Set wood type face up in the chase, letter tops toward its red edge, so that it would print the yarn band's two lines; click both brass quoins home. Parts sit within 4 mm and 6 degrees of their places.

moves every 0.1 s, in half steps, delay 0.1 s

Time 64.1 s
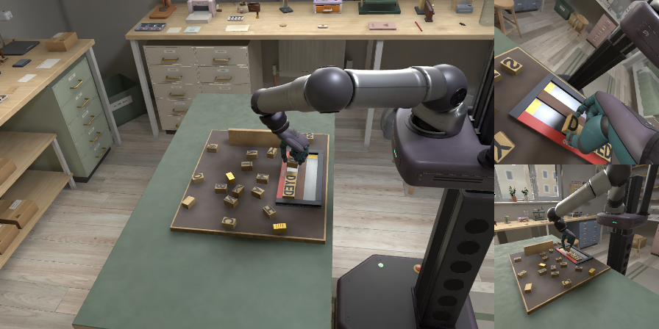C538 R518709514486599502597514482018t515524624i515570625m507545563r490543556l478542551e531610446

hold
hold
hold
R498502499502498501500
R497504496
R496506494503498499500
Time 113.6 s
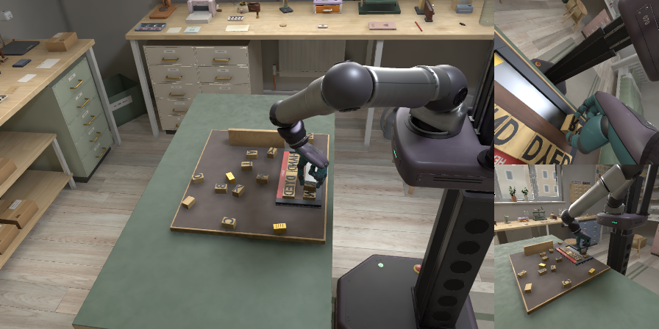C538 R529710488482596477597514482019t516523624i515569625m507545563r490543556l478542551e538604437

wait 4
R503500504
hold
hold
Rt500514497
R502502501
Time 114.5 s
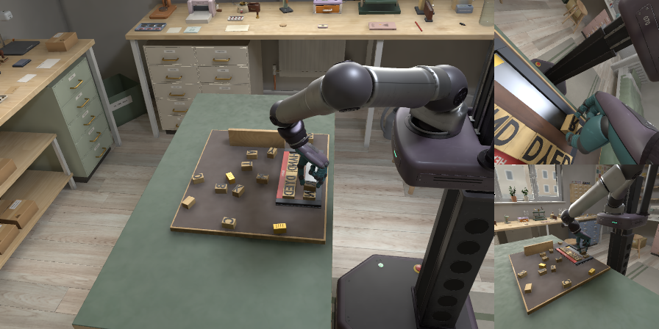C538 R529710488483596477598514482019t516523624i515569625m507545563r490543556l478542551e538604437

hold
R500504500
R501508498499500502500
R502512496
R506510496
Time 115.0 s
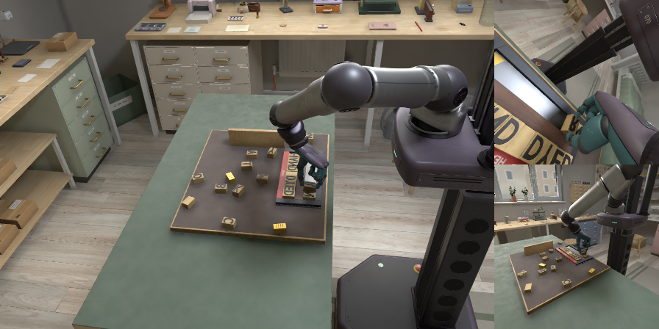C538 R529711488482596477597514482019t515523624i515569625m507545563r490543556l478542551e538604437

R506508496499500497500
R504508497497500492500
R496512498496500485500
R494514499497500479500
R492514498496500480500
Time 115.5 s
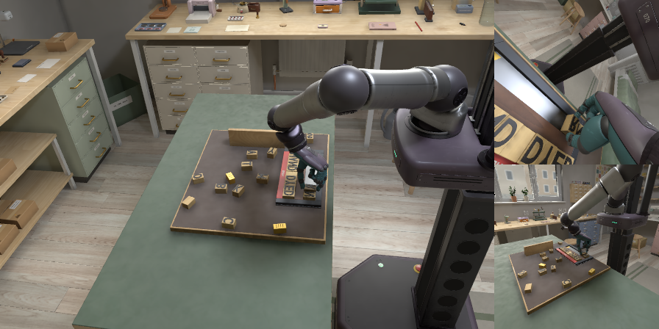C538 R529713487487596476598508482019t515523624i515569625m507545563r490543556l478542551e537606438

R496510500497500488500
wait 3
Rt500508498i501492498
Rt500501500i500499500
Rt500498500i500502500
Rt500496500i500504500
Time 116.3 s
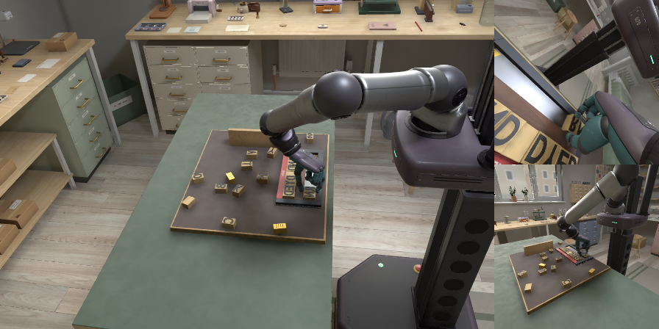C538 R528714486495596474598501482019t515523624i514569625m507545563r490543556l478542551e534610440

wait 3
Ri500501500
hold
Ri500501500
R502492501i500502500
R502472501e511482492
